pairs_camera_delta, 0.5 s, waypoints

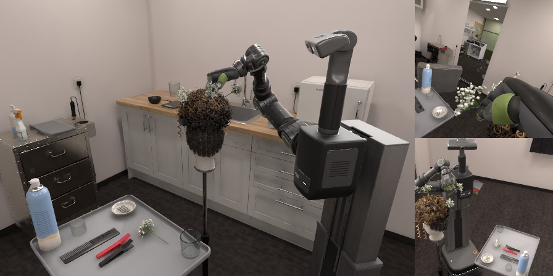R 12 -153 1007, -34 94 -1, -91 -32 27, 0, tips 16 46 112, 21 55 111, 6 50 61, -12 48 55, -26 46 51. Camera 1601, 0 -93 -37

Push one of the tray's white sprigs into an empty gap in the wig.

position x=-10 y=-8 z=+16 rotation rx=-0.3 ry=+3.6 rz=-0.1 thumb thumb_x=+4 thumb_y=+7 thumb_z=-2 index index_x=+0 index_y=-5 index_z=-1 middle middle_x=+0 middle_y=+0 middle_z=+1 ring ring_x=+0 ring_y=+0 ring_z=+0 little little_x=+0 little_y=+0 little_z=+0
